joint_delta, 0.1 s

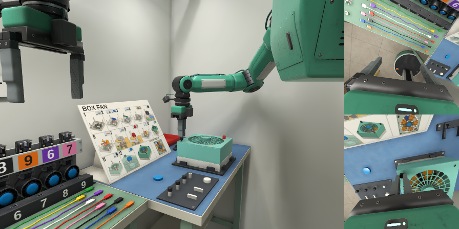R joints 24 61 -45 117 59 -88 57, 448 -346 137, 0 0 -100, -22 -98 0, 9. L joints 67 48 -64 113 79 -103 61, 529 229 322, 0 0 -100, 0 -100 0, 110. Torso joints 793. Base. Camera 228 511 336, 29 -95 -13, -96 -30 1

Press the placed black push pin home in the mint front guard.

R500500500500500500500491 B500500500
